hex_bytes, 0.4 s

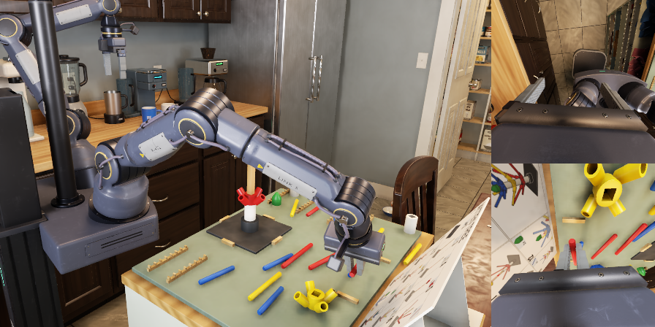R 249 494 733, 23 89 40, -87 0 50, 11. L -451 173 1403, 0 100 0, 65 0 -76, 110. Base. Camera 580, 1 33 94, 100 -2 0

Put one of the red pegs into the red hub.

66898A6986BE9984F8FFF800800800800800800000800800800
